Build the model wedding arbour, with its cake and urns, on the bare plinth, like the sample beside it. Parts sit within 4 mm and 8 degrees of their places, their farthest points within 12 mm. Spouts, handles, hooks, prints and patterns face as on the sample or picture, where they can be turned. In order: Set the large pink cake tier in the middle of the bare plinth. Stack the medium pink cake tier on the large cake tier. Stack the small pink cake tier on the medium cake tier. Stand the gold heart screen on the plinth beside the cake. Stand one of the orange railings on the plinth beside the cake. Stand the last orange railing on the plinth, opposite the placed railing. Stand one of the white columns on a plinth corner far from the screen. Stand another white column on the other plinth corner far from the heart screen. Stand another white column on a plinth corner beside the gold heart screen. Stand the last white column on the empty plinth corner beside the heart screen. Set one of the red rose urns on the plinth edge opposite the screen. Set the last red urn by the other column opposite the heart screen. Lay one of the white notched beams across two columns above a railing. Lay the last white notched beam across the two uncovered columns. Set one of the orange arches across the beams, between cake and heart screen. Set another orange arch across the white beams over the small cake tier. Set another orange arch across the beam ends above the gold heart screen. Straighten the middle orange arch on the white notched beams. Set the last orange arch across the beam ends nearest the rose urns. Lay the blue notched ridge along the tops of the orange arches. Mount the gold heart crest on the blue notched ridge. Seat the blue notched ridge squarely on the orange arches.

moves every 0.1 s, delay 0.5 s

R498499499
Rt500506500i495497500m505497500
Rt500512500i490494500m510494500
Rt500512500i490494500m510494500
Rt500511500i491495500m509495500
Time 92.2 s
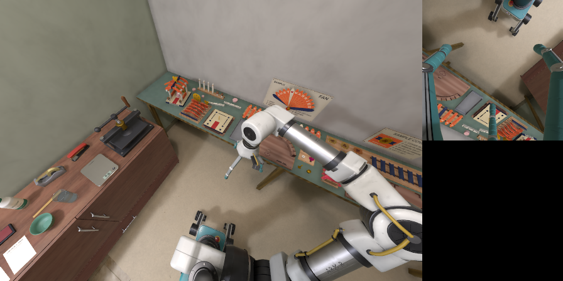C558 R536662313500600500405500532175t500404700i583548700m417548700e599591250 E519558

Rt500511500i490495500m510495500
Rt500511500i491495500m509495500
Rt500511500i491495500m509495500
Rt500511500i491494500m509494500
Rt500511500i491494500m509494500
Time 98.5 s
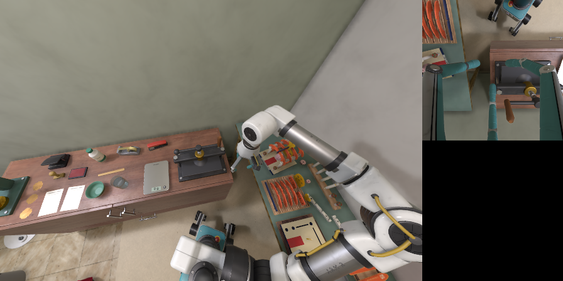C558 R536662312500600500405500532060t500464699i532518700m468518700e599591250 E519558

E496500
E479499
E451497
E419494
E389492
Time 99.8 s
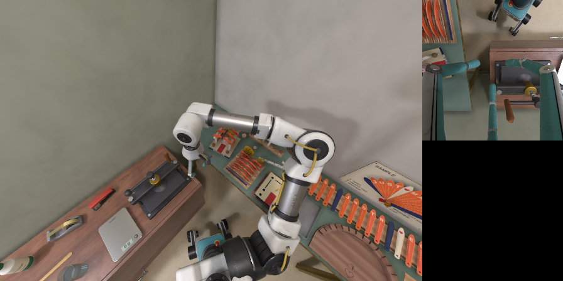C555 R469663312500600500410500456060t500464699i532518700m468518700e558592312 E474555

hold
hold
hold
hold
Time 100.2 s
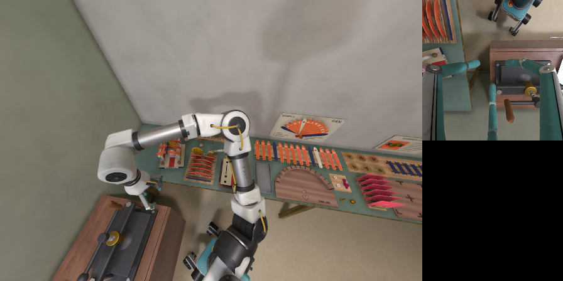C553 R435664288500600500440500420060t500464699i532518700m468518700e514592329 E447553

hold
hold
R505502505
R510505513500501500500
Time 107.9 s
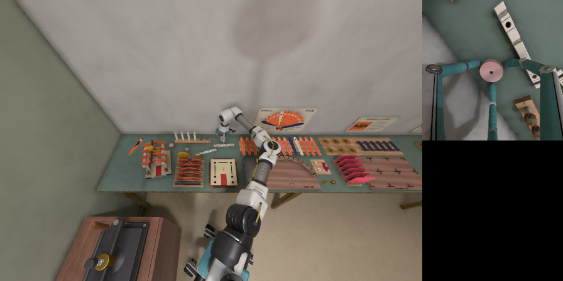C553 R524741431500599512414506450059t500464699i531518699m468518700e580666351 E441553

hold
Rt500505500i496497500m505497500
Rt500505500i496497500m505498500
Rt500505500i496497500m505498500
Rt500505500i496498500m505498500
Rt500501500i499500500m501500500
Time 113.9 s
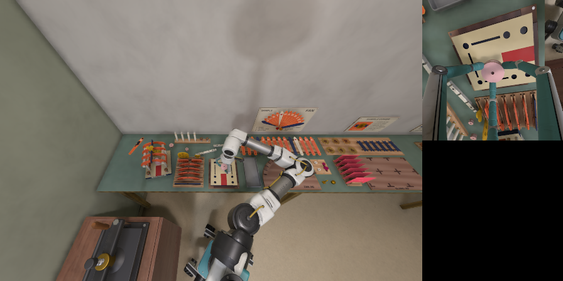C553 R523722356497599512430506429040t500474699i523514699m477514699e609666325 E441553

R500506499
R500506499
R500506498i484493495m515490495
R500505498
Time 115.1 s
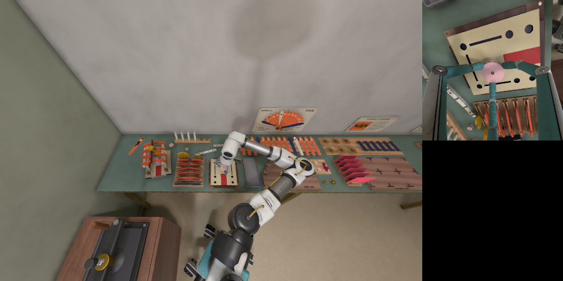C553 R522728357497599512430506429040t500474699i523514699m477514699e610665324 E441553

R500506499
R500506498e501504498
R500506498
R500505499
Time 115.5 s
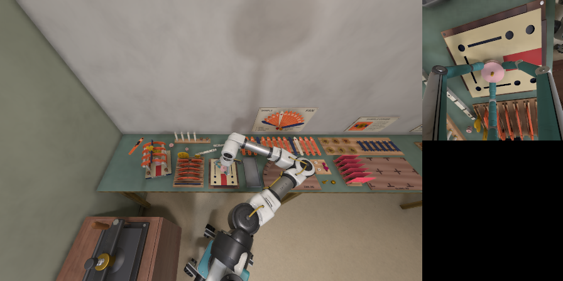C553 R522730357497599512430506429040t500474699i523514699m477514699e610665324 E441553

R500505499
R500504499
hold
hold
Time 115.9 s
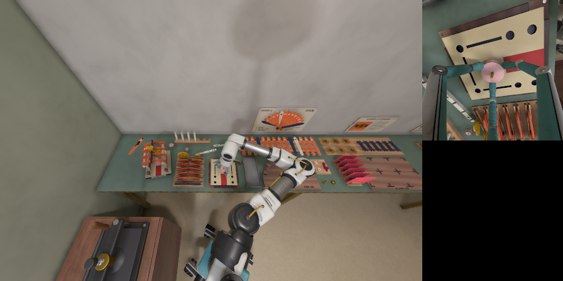C553 R522733357497599512430506429040t500474699i523514699m477514699e610665324 E441553

hold
Rt500508498i489494497m513493497
Rt500503499i496498499m504498499
Rt500499500i501500500m499500500
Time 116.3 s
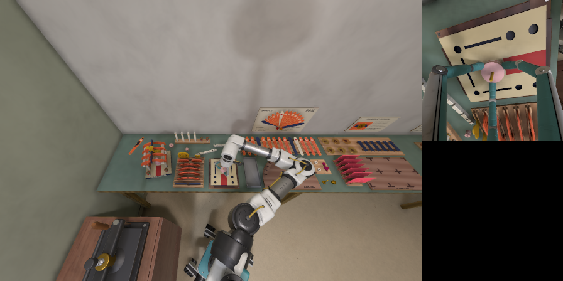C553 R523735357497599512430506429040t500474699i523514699m477514699e611666324 E441553

Rt500499500i501501500m499501500
Rt500498500i501501500m499501500
Rt500498500i502501500m498501500
Rt500495500i504502500m496502500
Rt500495500
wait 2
Rt500499500i501500500
hold
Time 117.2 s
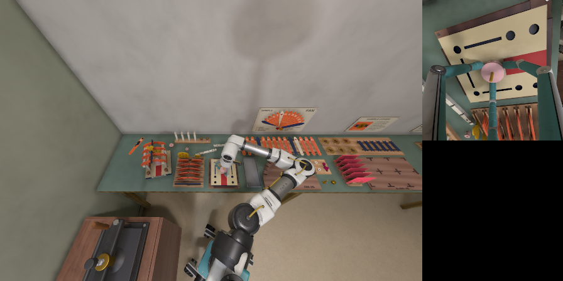C553 R523735357497599512430506429046t500471699i525515699m474515699e611666324 E441553

hold
R500491499
R499484500500499500500t500502500i498499500m502499500
R492477503500498500500t500501500
R482476508500496500500t500506499i492496499m508495498
R468476516500493499500t500499500i500500501m501500500
R457479522500491499500t500504499i495497499m505497499e461495544
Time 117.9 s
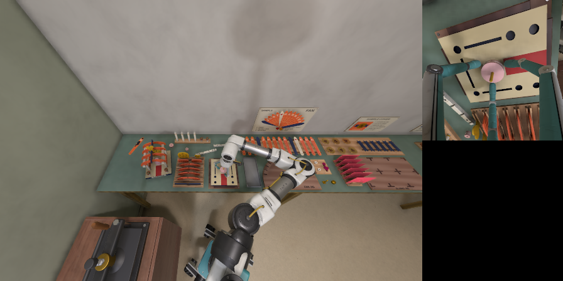C553 R523735357497599512430506429055t500466699i529517699m471517699e611666324 E441553

R448482526500490499500t500500501i502501501m498501501e453494548
R444484529500490499500m498501501e449494547
R443485529500489499500
R443486530500489499500
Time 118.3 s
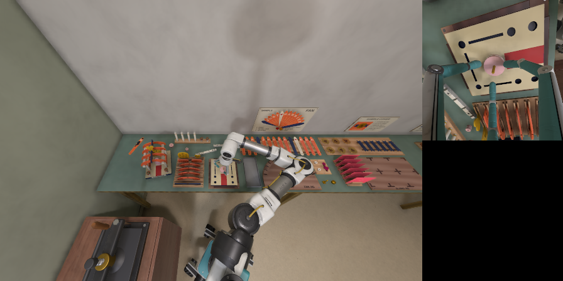C553 R519728359496599512432506427045t500470698i524514699m476514698e606664330 E441553

R442487530501489499500
R442487530501490500500
R442487529501490500500
R443487529500490500500
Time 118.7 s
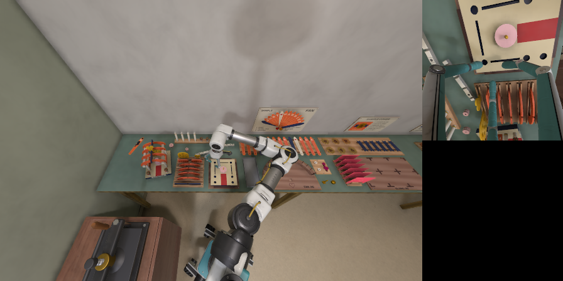C553 R502723368497599510441506420047t500470699i526515700m474515699e588662346 E441553

R443487529500489500500
R443487530501489500500e440490516
R443487530501489500500
R443486530501490500500
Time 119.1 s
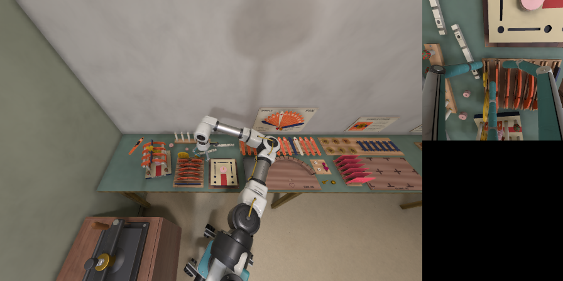C553 R485719377497599510450507414048t500470699i526515700m474515700e574660355 E441553

R443486529501490500500
R442487529501490500500
R442489529501489500500
R444492529501489500500
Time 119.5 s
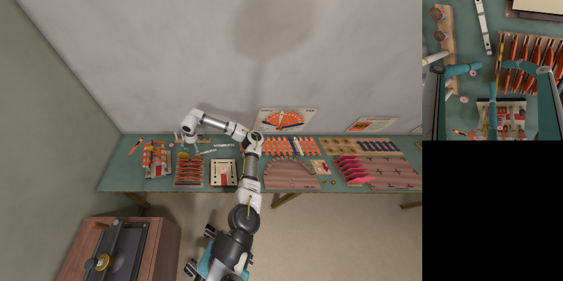C553 R465715387496600508461506408048t500470699i526515700m474515700e554657361 E441553

R448500527501490500500
R455509523501491500500
R465518518501492500500
R474525514502493500500
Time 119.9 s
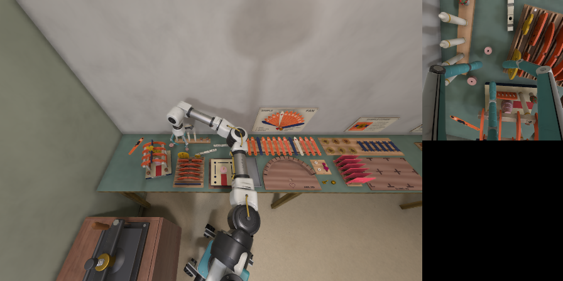C553 R446711398496600507473506404048t500470699i526515700m474515700e532654364 E441553

R483532509501494500500
R488536506501494500500
R494539503501494500500
R497538501501493500500
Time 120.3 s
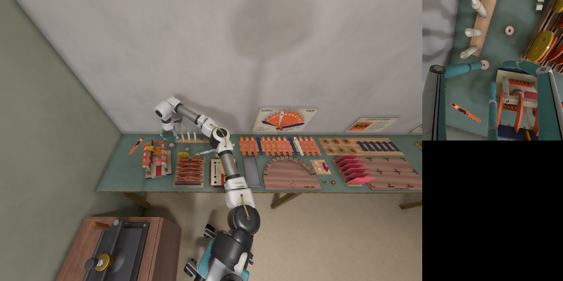C553 R426712408496600506486505401048t500470699i526515700m474515700e505652360 E441553

R500532499
R500525498500496501500
R501514498
R501506498500498500500
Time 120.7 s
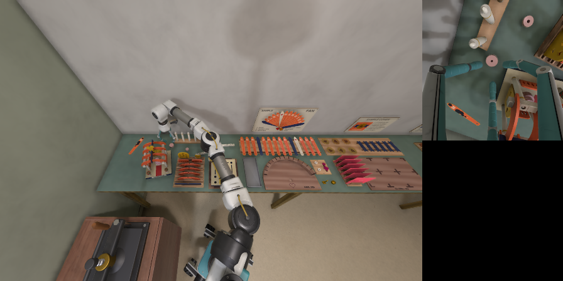C553 R420721412496600506493506400048t500470699i526515700m474515700e499655358 E441553

hold
hold
hold
hold
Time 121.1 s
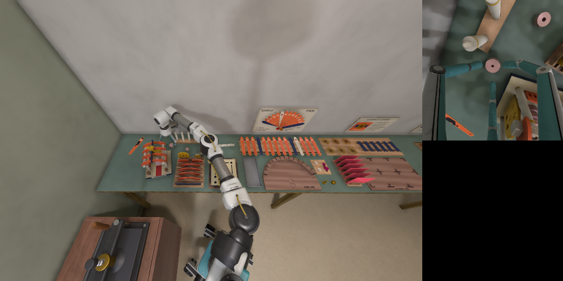C553 R420733412496600506499506400048t500470699i526515700m474515700e498661358 E441553

hold
hold
R501497497
hold
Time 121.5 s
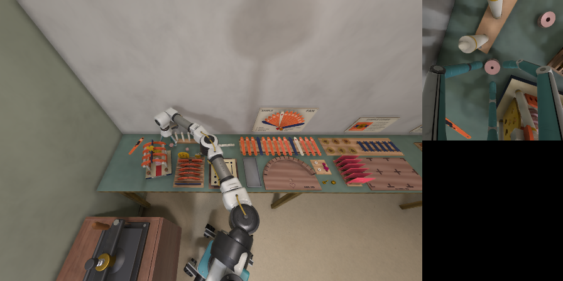C553 R420735412496600506501506400048t500470699i526515700m474515700e498662357 E441553

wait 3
R501503499501501501500
R500508500
R500512500
R500513500t500503500i497498500m503498500
R500512499t500505500i495497500m505497500
R501510498t500505500
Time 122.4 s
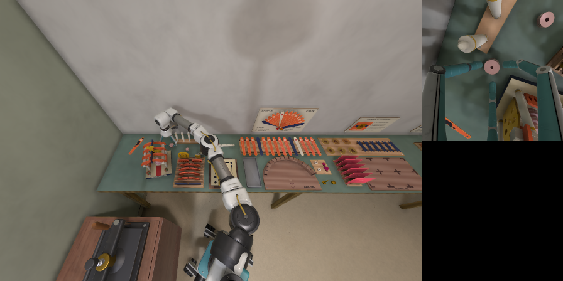C553 R420735412495600506501506400048t500470699i526515700m474515700e499662358 E441553

Rt500505500i495497500m505497500
R501502498t500505500i496497500m505497500
Rt500505500i495497500m505497500
Rt500501500i499499500m501499500
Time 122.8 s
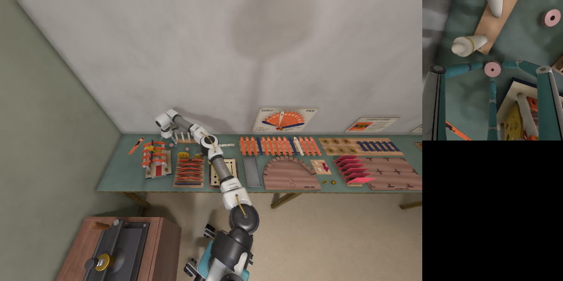C553 R419739413495600507500507400044t500471699i524514700m475514700e498664358 E441553

Rt500505498i493496497m507496497
Rt500509497i487492495m513493495
Rt500513496i483490494m516491494
R501497498i484491495
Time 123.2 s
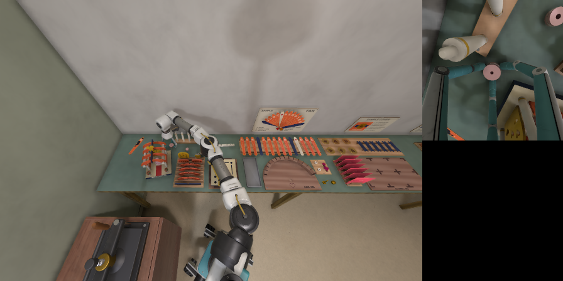C553 R419742412495600507500507400033t500477700i520511700m481511700e498665358 E441553

R501489498
R501479498500499500500
R501465498
R502455497500498500500
R504451496500497500500
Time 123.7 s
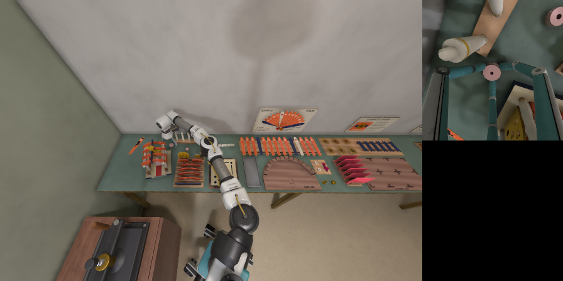C553 R419742413495600507500507400029t500478699i518510699m482511699e498665358 E441553

R507452494
R513456491500497500500
R519461489
R526466484500497500500
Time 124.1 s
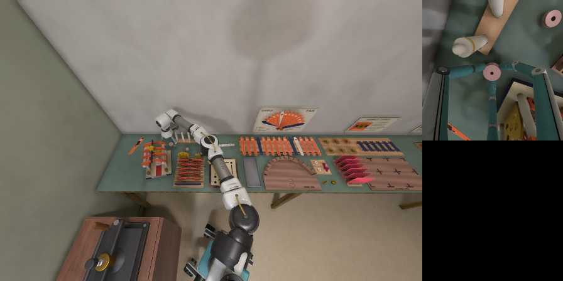C553 R419737413495600507501507400029t500479699i518510699m482511699e499663358 E441553

R535472480e543491510
R545481474500497500500e556496511
R554489469500497500500e567502509
R560497465499496500500e570507506
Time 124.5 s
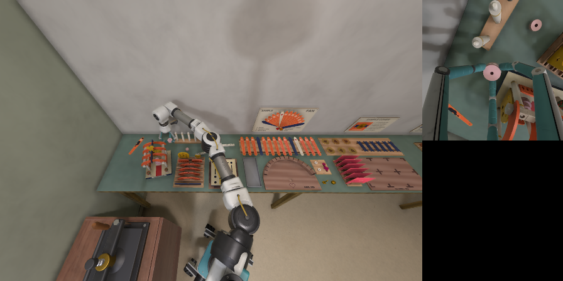C553 R421721412495600507503507400029t500479699i518510699m482511699e502656359 E441553

R562500464499496500500e572509501
R563502464499496499500e568510497
R563503464499496499500e566509493
R563504464499496499500
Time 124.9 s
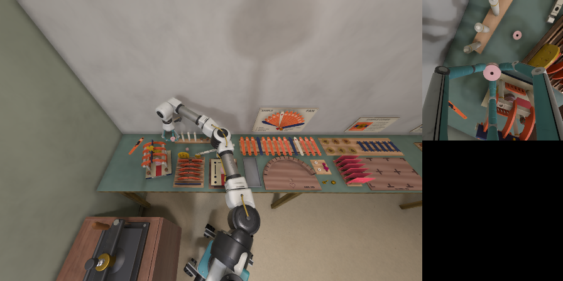C553 R432711406494600507506508400029t500479699i518510699m482511699e517652362 E441553

R562503464499496500500
R563503464499496500500
R562503464499496499500
R562503465499496499500
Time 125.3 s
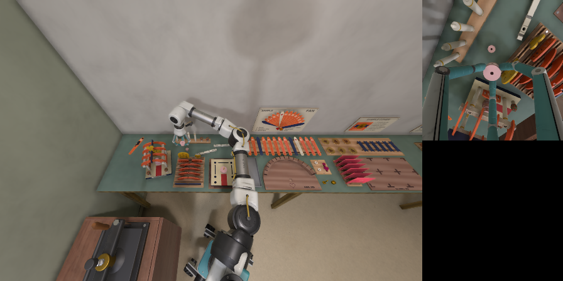C553 R452711395493599507511508401029t500479699i518510699m482511699e541654363 E441553

R562503464499496499500
R562504464499496499500
R562504464499496500500e558512460
R562505465499496500500e556514455
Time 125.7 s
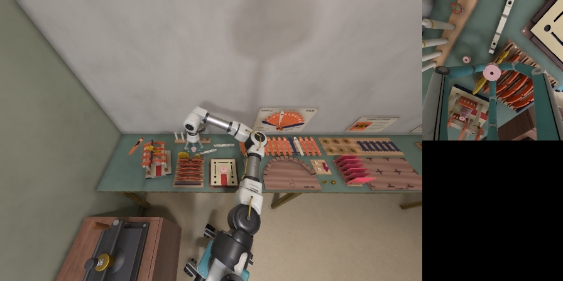C553 R473713384493599507515508402029t500479699i518510699m482511699e563658359 E441553

R560506466499497500500e556515450
R555510468499497499500e550513450
R546514473499497499500e541512454
R531516481
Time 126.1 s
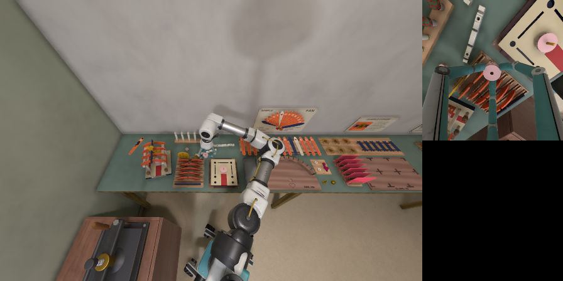C553 R494714372493600507520508402029t500479699i518510699m482511699e584660349 E441553

R518516489
R508511495500499500500
R503506497
hold
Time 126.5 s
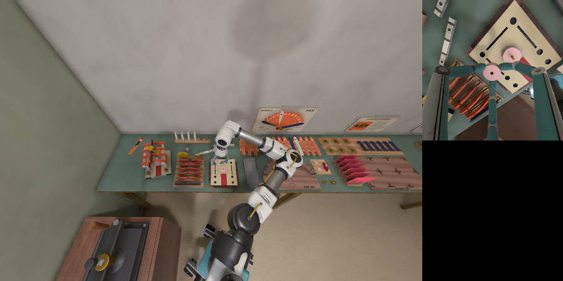C553 R514717361492600506524508403029t500479699i518510699m482511699e602665333 E441553

hold
hold
hold
hold
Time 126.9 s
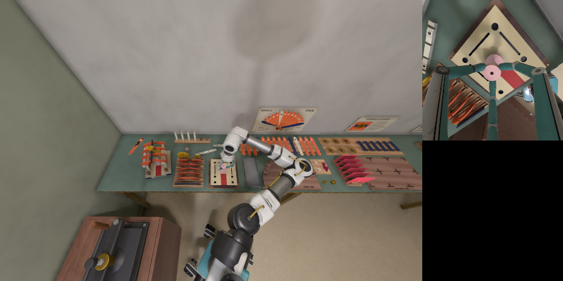C553 R522723357493600505526507404029t500479699i518510699m482511699e610667325 E441553

R500499500t500511497i484492495m516490495
R499499500
hold
hold
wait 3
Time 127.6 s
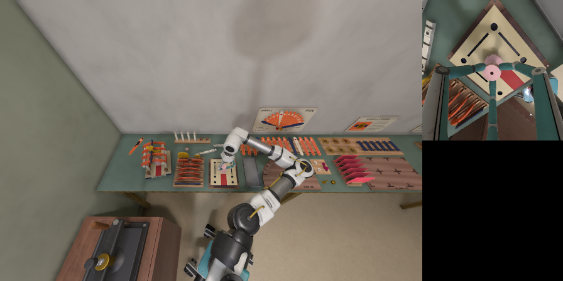C553 R522723357493600505526507404029t500479699i518511699m482510699e610667324 E441553

hold
R501499498
R502499498
R503500498
R502501498
R501503498
R500504499
R500505499
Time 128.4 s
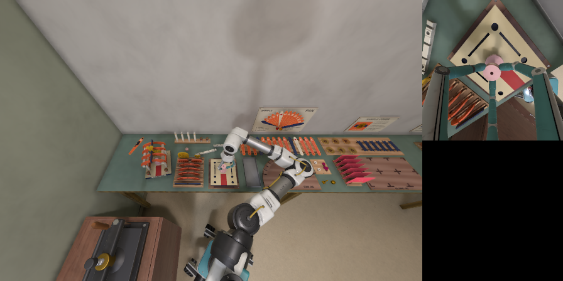C553 R522723357493600505526507404029t500479699i517511699m482510699e610667324 E441553

R501505499
R501505498
R500505498i485491495m517491494
R500505498
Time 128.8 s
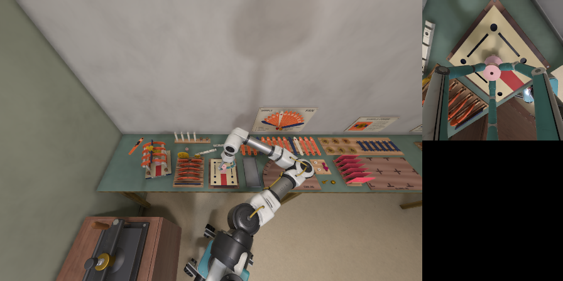C553 R522724357493600505526507404029t500479699i517511699m482510699e610667324 E441553

R500505499
R501505499
R500505499
R500506499
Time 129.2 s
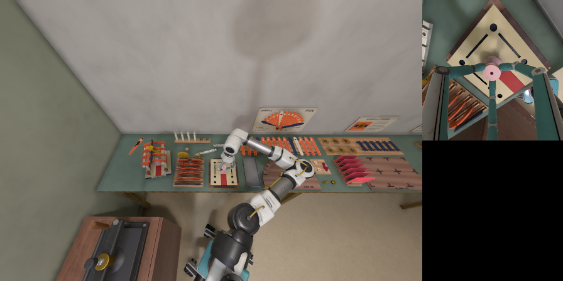C553 R523726357493600505526507404029t500479699i517511699m482510699e611667323 E441553

R500506499e501505498
R500505499e501503498
R500505498e501503498
R500504498
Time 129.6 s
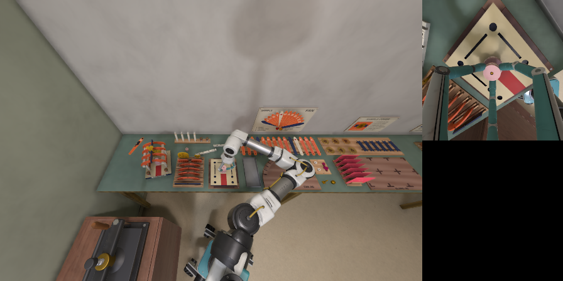C553 R523728357493600505526507404029t500479699i518510699m482510699e611667323 E441553

hold
hold
R500499499
hold
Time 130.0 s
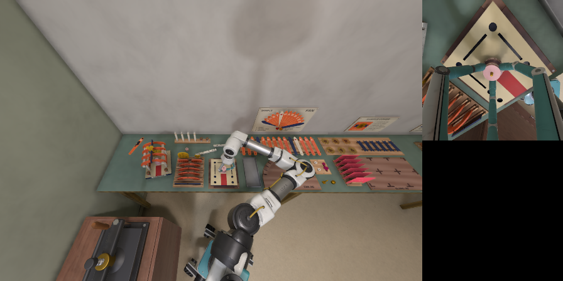C553 R523731357493600505526507404029t500479699i518510699m482511699e611668322 E441553

hold
hold
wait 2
Rt500506498i491495497m509495497
Rt500501500i499500500m501499500
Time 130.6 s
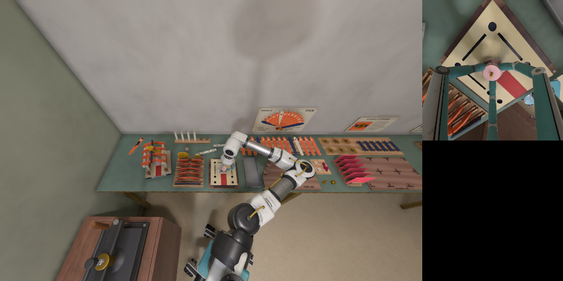C553 R523732357493600505526507404030t500478699i518511699m481511699e611668323 E441553

R500498499t500499500i501500500m499500500
Rt500499500i501501500m499501500
Rt500498500i502501500m499501500
Rt500497500i502501500m498501500
Rt500495500i505502500m496502500
Rt500497500i504502500m496502500
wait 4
R500491498t500499500
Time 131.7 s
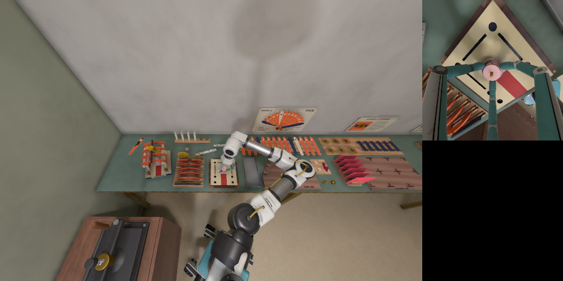C553 R523731357493600505526507404040t500473699i523513699m477513700e611668323 E441553

R500483499t500502500i497499500m503498500
R495476501i497498499m504498499
R489474506500500499500t500506499i491495498m509495498
R477476514t500502500i499499500m501500500
R465480522499500499500t500503499i496498499m504498499e465492541
R454487529499500499500t500499501i503502501m497502501e455491548
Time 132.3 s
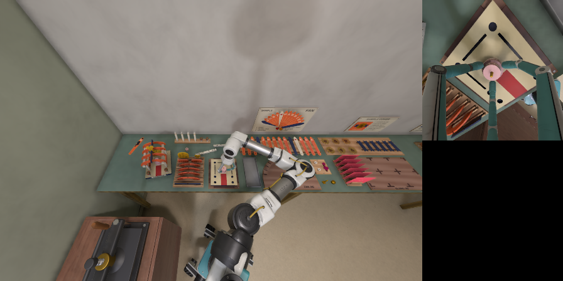C553 R523731357493600505526507404043t500472699i525514699m476514700e611668323 E441553

R447494534499500498500e449492550
R444499535
R443502536500500499500
R443503536500500499500
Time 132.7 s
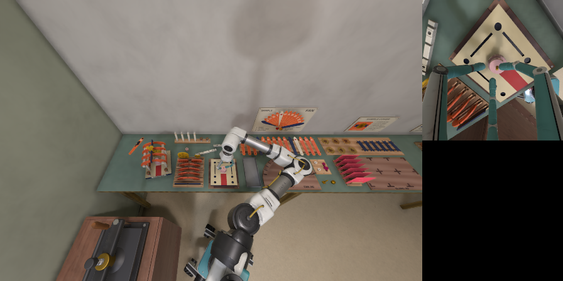C553 R519723359493600505526507404030t500477699i518510698m482510698e607666328 E441553

R443503536500500499500
R443504536500500499500
R443504535500500499500
R444504535500500499500
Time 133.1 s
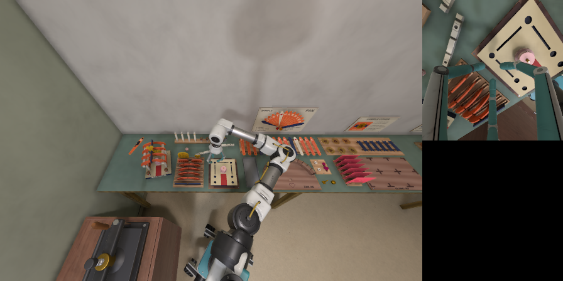C553 R501721371496600503526504404035t500476700i521512699m479512699e586662347 E441553

R444505535500500499500e436495518
R446508534500500499500e436496514
R449513532e439498510
R458518526500500500500
